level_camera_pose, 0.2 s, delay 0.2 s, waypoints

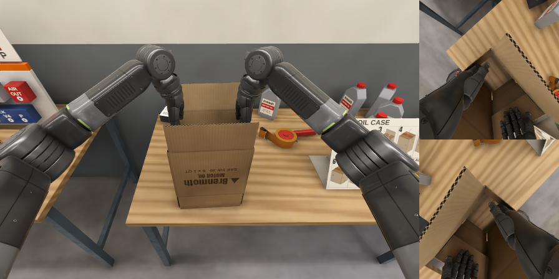R 29 380 479, -82 57 1, 57 82 7, 30, tips 56 104 74, 27 143 97, 5 154 101, -17 141 102, -40 122 85. L -25 374 476, 82 57 6, 58 -82 -5, 30, tips 56 -104 74, 27 -144 97, 5 -154 101, -18 -144 98, -40 -122 86. Base. Head 0 43. Camera 1482, 0 69 72, 100 0 0
R507595370418557501557582507030t500500500i500500500m500500500r500500500l500500500 L494593369582557506558418495030t500500500i500500500m500500500r500500500l500500500 B500500500 E500500

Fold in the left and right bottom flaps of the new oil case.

R507594370418557501557582507032m499505493r500503496l500499501 L495592369582557506557418496032t500499499m500498497 E499500
